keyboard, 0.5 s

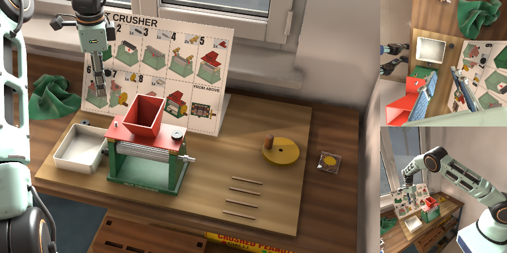R -226 740 921, -1 100 -2, -19 2 98, 44. Base. Camera 948, 0 70 72, 100 0 0

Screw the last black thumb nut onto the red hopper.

> a51 f68 w28 q35
